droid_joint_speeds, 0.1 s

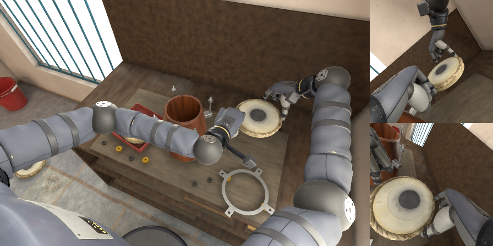R joints 65 31 -40 52 77 -77 -46, 690 -271 237, -3 1 -100, 60 80 -1, 56, tips 12 -1 125, 13 95 126, 6 45 63, -10 43 56, -22 42 51. L joints 63 -6 -87 85 -5 -84 85, 569 -177 236, 51 -6 -86, -85 11 -52, 0, tips 21 -44 80, 19 -40 120, 6 -44 75, -10 -40 66, -23 -38 59. Torso joints 750. Base. Camera 143 -209 789, 53 29 -80, 43 -90 -4

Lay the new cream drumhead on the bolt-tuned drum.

[0.02, 0.01, 0.00, 0.10, -0.01, -0.04, 0.10, 0.57, 0.000, 0.000, 0.000, 0.000, 0.000, 0.000, 0.000, 0.000, 0.000, 0.000, 0.000, 0.000, 0.000, 0.000, 0.000, 0.03, 0.07, 0.05, 0.16, 0.04, -0.08, -0.05, 1.00, 0.000, 0.000, 0.000, 0.000, 0.000, 0.000, 0.000, 0.000, 0.000, 0.000, 0.000, 0.000, 0.000, 0.000, 0.000, 0.001, 0.000, 0.000, 0.00]
